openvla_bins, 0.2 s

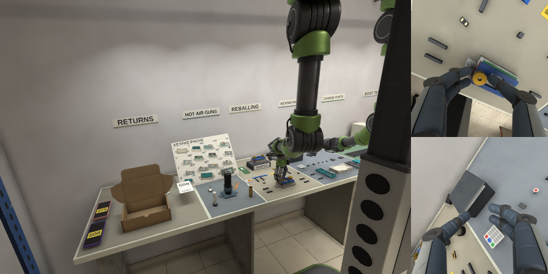R 716 104 1333, -8 42 90, 84 52 -16, 32, tips 0 -25 145, 12 24 146, -12 24 146. L 453 249 1113, 6 96 26, 74 -22 64, 30, tips 0 24 145, 12 -23 146, -12 -23 146. Base. Camera 1411, -7 -96 -28

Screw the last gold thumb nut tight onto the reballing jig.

128 128 128 128 128 128 65 128 128 128 128 128 128 128 128 128 127 128 128 126 85 116 47 128 126 128 128 131 128 128 131 128 128 128 128
